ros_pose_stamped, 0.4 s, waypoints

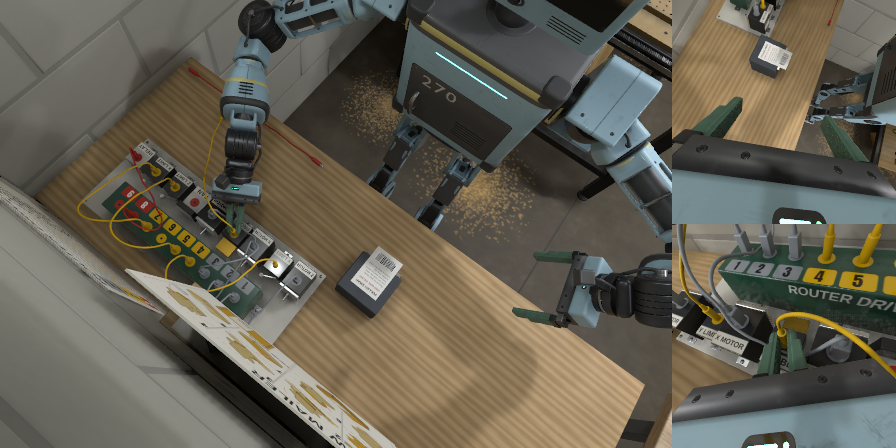R 598 -264 66, 69 40 -60, 50 -86 1, 11. L 384 327 338, 10 -58 -81, -99 -16 -1, 110. Base. Camera 775 92 1140, -30 -14 -94, -60 79 7
right_pose: {position: {x: 0.5981, y: -0.2643, z: 0.0658}, orientation: {x: -0.863, y: -0.236, z: -0.432, w: 0.111}}
right_gripper: {position: 0.0108}
left_pose: {position: {x: 0.3844, y: 0.3269, z: 0.3376}, orientation: {x: 0.723, y: -0.617, z: 0.240, w: 0.198}}
left_gripper: {position: 0.1100}
base: {forward: 0.0000, left: 0.0000, turn_left: 0.000}

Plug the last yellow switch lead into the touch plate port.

right_pose: {position: {x: 0.5978, y: -0.2644, z: 0.0660}, orientation: {x: -0.868, y: -0.237, z: -0.422, w: 0.109}}
right_gripper: {position: 0.0247}
left_pose: {position: {x: 0.3854, y: 0.3265, z: 0.3375}, orientation: {x: 0.723, y: -0.617, z: 0.239, w: 0.198}}
base: {forward: 0.0000, left: -0.0002, turn_left: 0.000}
